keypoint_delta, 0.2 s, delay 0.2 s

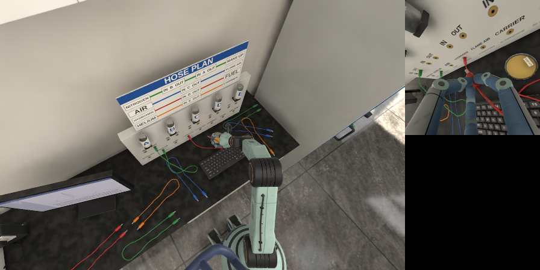R 80 1042 523, -66 61 43, 61 77 -17, 6, tips 0 -8 143, 12 4 145, -12 3 144. Base. Camera 1216, 1 89 46, 100 -1 0

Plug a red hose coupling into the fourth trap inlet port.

R497499540548502551538493547t500503499i485495492m514498493
